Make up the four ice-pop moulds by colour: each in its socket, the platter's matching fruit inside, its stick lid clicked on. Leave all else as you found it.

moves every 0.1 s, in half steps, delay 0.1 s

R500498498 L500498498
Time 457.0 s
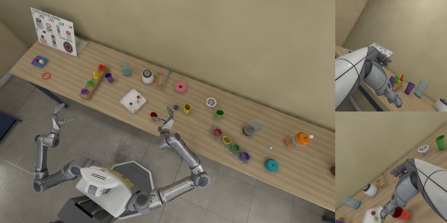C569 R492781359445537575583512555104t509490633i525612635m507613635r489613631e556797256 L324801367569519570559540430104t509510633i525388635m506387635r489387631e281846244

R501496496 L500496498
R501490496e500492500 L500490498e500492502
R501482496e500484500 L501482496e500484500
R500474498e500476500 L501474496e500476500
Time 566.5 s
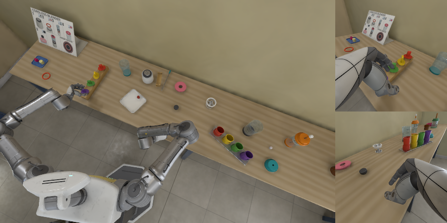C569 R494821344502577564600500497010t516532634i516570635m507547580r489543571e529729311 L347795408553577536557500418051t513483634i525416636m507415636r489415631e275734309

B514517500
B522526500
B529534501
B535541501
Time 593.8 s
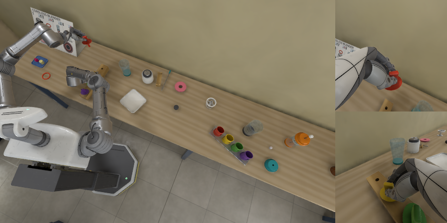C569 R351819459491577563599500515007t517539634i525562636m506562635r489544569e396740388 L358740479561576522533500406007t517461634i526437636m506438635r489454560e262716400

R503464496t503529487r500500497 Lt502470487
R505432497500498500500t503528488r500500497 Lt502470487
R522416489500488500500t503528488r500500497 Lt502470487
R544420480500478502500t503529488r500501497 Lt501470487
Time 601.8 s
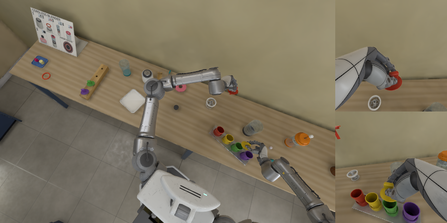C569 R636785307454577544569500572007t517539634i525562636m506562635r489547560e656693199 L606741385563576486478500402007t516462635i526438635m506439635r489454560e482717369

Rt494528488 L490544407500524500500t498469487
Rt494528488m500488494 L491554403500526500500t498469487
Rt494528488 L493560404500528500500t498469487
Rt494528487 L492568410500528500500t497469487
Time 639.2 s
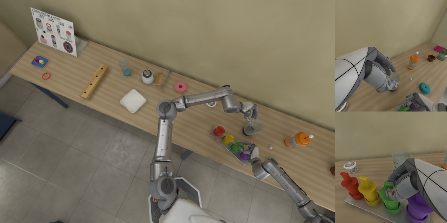C569 R634807309455578545566495575007t517539633i525562635m506561635r489547560e679734199 L625740336545577454429500430021t516468634i526430636m507431635r489456571e500724341

R498500498i500501500m500501500
R498494498t500500499
R499470496t500500499i500501500m499501500
R499442496t500498500i500503500m500503500
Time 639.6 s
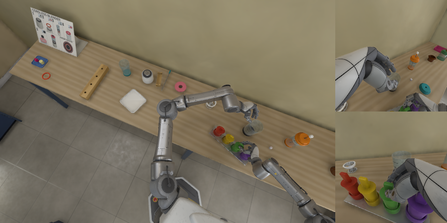C569 R634806309455578544567496575011t516536633i526564635m507563635r489547560e679733199 L626740337545577454429500430021t516468634i526430636m507431635r489456571e500724341

R503418492t499493500i500507500m500509499r500498503
R508412487t498489501i500511500m500512500r500499505
R520416477r500499506e508424477
R529428470t499495501r500499506
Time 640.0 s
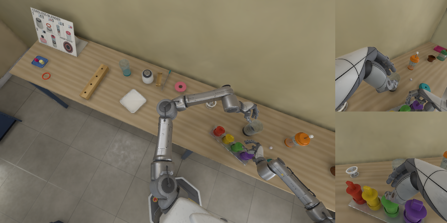C569 R635792308456578544567496574025t515530633i526571635m506571634r489545563e681722197 L626740336545577454429500430021t516468634i526430636m507431635r489456571e500724341

R531444468r500499505
R527462472r500498504
R515482482i500501500
hold
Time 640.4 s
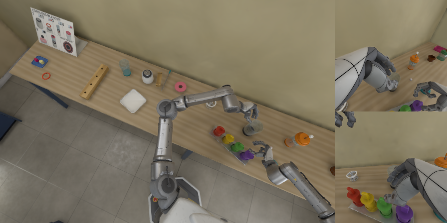C569 R641780302456578544567496574035t514525634i526576635m506576635r489544570e682710188 L626740336545577454429500430021t516468634i526430636m507431635r489456571e500724341

Rr500500501
R498498500
R498498498
hold
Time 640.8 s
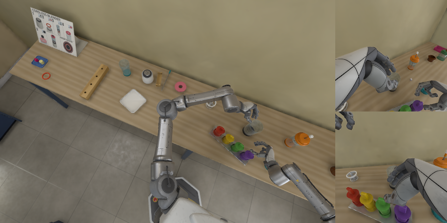C569 R642779302456578544567496575035t514525634i526577635m506576635r489543571e682709187 L626740337545577454429500430021t516468634i526430636m507431635r489456571e500724341

hold
hold
hold
hold
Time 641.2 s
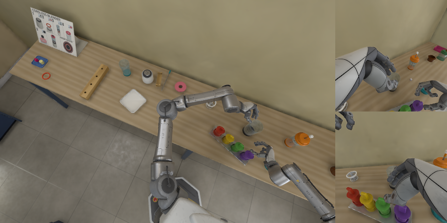C569 R642779301456578544567496575035t514525634i526577635m506576635r489543571e682709187 L626740336545577454429500430021t516468634i526430636m507431635r489456571e500724341

hold
hold
hold
hold
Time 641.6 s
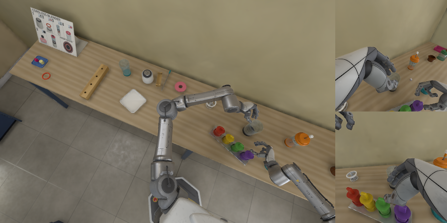C569 R642779302456578544567496575035t514525634i526577635m506576635r489543571e682709187 L626740336545577454429500430021t516468634i526430636m507431635r489456571e500724341

hold
hold
hold
hold
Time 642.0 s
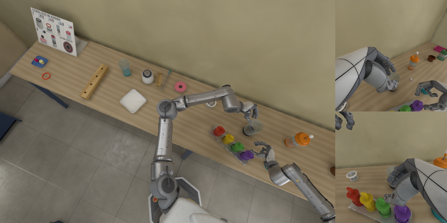C569 R642779302456578544567496575035t514525634i526577635m506576635r489543571e682709187 L626740336545577454429500430021t516468634i526430636m507431635r489456571e500724341

done
